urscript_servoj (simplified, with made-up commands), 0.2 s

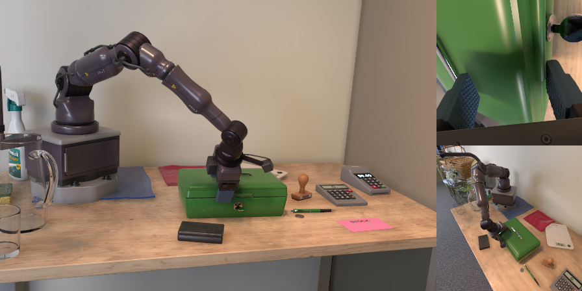R joints 13 66 34 76 -8 65 -35, 424 130 85, -40 34 -85, 64 -56 -53, 73. Camera 1131 -852 466, -58 78 -22, 80 60 5
servoj([0.2183, 1.1561, 0.5924, 1.3214, -0.1364, 1.1401, -0.6195])
rq_move(56)

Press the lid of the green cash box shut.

servoj([0.2171, 1.1627, 0.5905, 1.3192, -0.1380, 1.1354, -0.6227])
rq_move(57)
